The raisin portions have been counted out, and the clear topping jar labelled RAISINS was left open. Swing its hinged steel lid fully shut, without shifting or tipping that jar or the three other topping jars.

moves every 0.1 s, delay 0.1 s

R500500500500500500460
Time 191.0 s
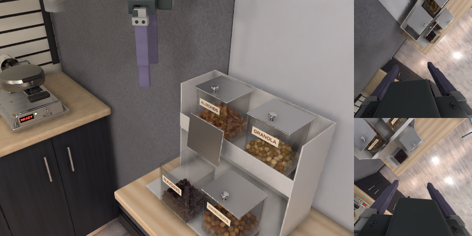C533 R486561377500600500491500400080e436508353 L488541452500600500491500400080e471505499

R504505505500497499460
R510512513499493497460
R517521522499488496500
R522527529498484494460
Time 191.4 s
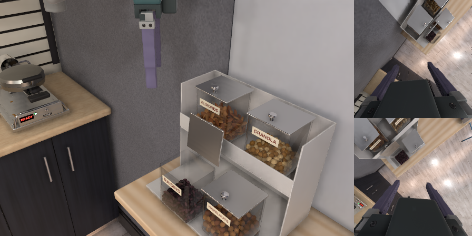C533 R490566381503600499500499400065e439510356 L488541452500600500491500400080e471505499

R525531532498482494465
R526532533498481493500
R526534533499481493500
R525534533499481493500
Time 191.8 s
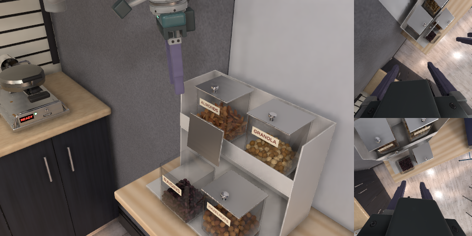C533 R499578393511599498523495403033e446515362 L488541452500600500491500400080e471504499

R525534532498482492500
R525534532498482492500
R525535532498481493500
R524535531498481493500
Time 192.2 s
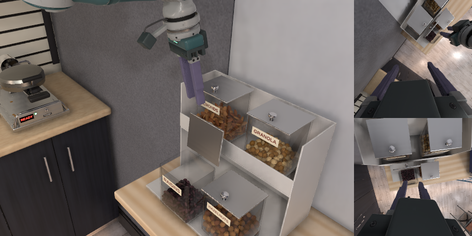C533 R510592406520598499547490412030e452522374 L488541452500600500491500400080e471504499

R521532528499483493500
R516526521499487494500
R510517513499492496500
R505507505
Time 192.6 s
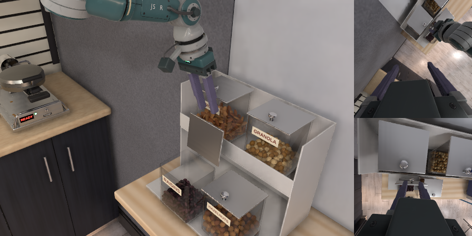C533 R518605417528596502565483425030e456530388 L488541452500600500491500400080e471504499

R502501501500499499500
hold
hold
R502510500
R504520500
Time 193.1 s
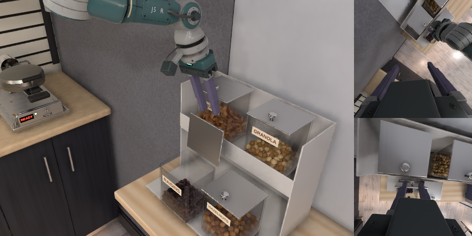C533 R518605417528596503565483426030e456531390 L488541452500600500491500400080e471505499

R504524501
R504521500
R502516499500499499500
R501511498500499499486
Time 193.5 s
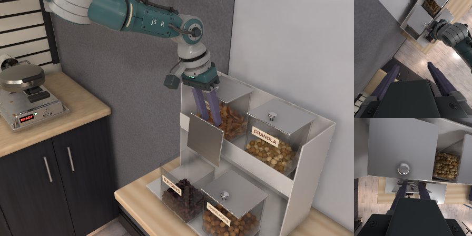C533 R520613417528596503565483426030e455534397 L488541452500600500491500400080e471505499

R499505498
R498501498
hold
hold
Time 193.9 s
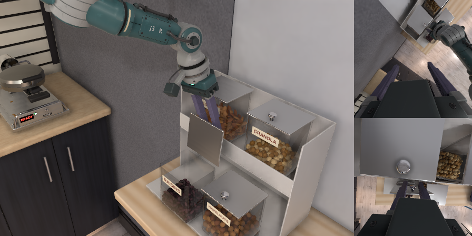C533 R520616416529596503566482427028e455536397 L488541452500600500491500400080e471505499

hold
hold
R500500500500500500497
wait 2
R497499497501502500500
R492498493501503499500e498497476
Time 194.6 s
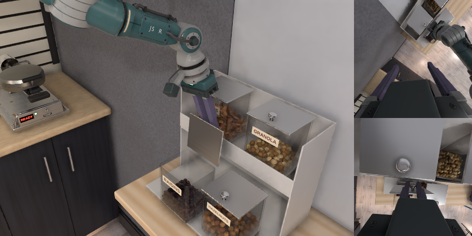C533 R520616416529596503566482427017e455536397 L488541452500600500491500400080e471505499

R486499487502504498500
R483500484503504498500
R481503482503505499500
R481506483504505499500
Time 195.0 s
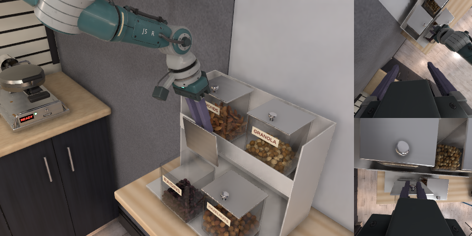C533 R514616411532595505561483422017e451535381 L488541452500600500491500400080e471505499

R482509483504505499500
R483511484505504500500
R484514486505504500500
R485516487505504500500
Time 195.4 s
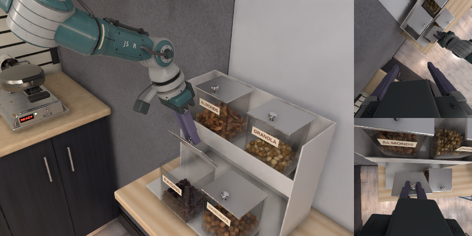C533 R507619405533594508556487418017e446536374 L488541452500600500491500400080e471505499

R487519488506503500500
R489521490506502500500
R492519492505502500500
R494517495504501500500
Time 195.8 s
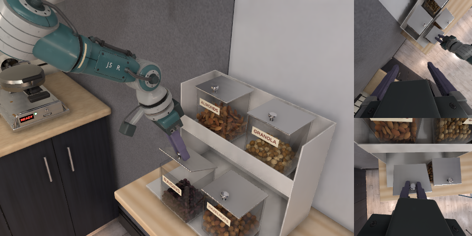C533 R501627401534593515552494415017e441540370 L488541452500600500491500400080e471504499

R496514496503500501500
R497511498502500501500
R499507498502501500500
R499505499
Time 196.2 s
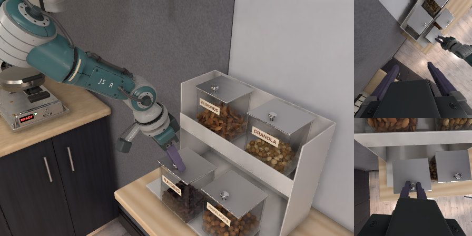C533 R499633399534592519551499414017e439543371 L488541452500600500491500400080e471504499

hold
hold
hold
R500500500500500501517
hold
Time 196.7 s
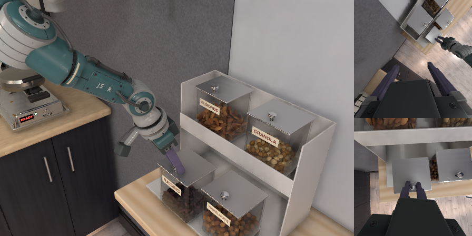C533 R499634399534592520551500414017e439543372 L488541452500600500491500400080e471504499

hold
hold
hold
hold
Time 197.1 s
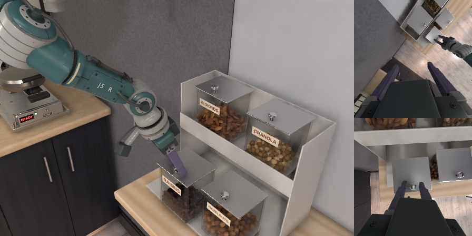C533 R499634399533592520551500414034e439543372 L488541452500600500491500400080e471504499

R499495499500499500540
R497486499502498501540
R493473496503498503537e497481478
R488460493504498504500
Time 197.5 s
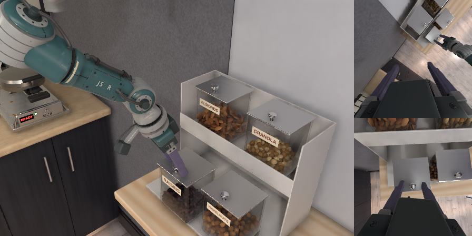C533 R498630399532592522552502415056e438540367 L488541452500600500491500400080e471505499

R483453489504498505500
R480452487504497505500
R480459487503498504500
R483469488502499503500
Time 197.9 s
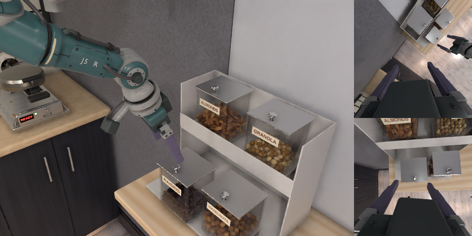C533 R491611394526593527554509417080e431528354 L488541452500600500491500400080e471505499

R488482492
hold
R498498500
hold
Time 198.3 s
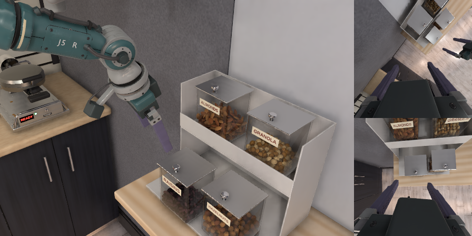C533 R487605391524593529554511417080e428525352 L488541452500600500491500400080e471505499

R500500500
hold
hold
hold
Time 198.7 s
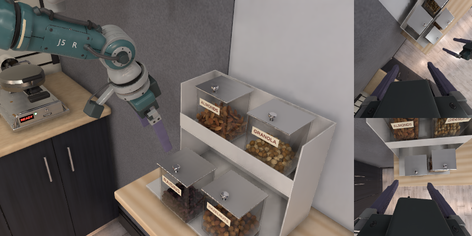C533 R487605391524593529554512417080e428525352 L488541452500600500491500400080e471505499

hold
hold
hold
hold
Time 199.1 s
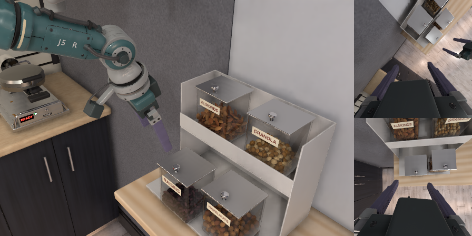C533 R487605391524593529554512417080e428525352 L488541452500600500491500400080e471505499

done
